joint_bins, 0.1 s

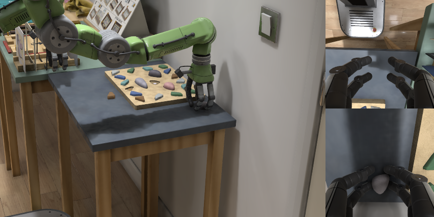R joints -2 20 35 46 136 125 46, 604 -183 14, 0 0 -100, -3 100 0, 16, tips 18 -17 145, 18 16 144, -18 22 146, -18 -22 146. L joints -5 -65 50 130 61 -150 -23, 220 186 75, 3 0 -100, 0 100 0, 30, tips 18 23 147, 18 -23 146, -18 -23 147, -18 23 146. Torso joints 686. Base. Camera -178 -1640 757, 37 83 -42, 92 -40 2

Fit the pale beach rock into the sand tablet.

128 128 128 128 128 128 128 25 128 128 128 128 128 128 128 128 128 128 128 128 128 128 128 128 128 128 128 60 128 128 128 128 128 128 128 128 128 128 128 128 128 128 128 128
